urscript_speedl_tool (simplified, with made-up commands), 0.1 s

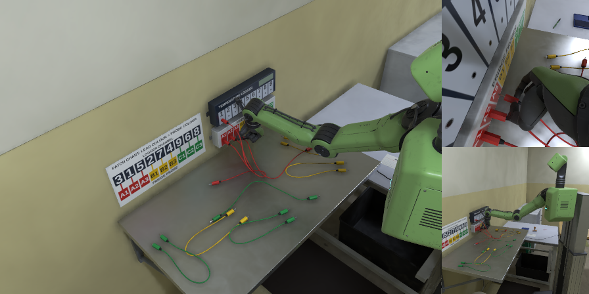R 7 966 1170, -58 81 3, 68 46 57, 1, tips 19 35 106, 20 58 107, 7 45 63, -11 44 55. Base. Camera 1030, -5 65 76, 100 8 0

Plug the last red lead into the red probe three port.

speedl(in_tool([0.008, -0.003, 0.002, 0.00, 0.00, 0.00]), a=5)
rq_move(255)
set_thumb([0.000, 0.000, 0.000])
set_index([0.000, 0.000, 0.000])
set_middle([0.000, 0.000, 0.000])
set_ring([0.000, 0.000, 0.000])
set_base([0.000, 0.000, 0.00])
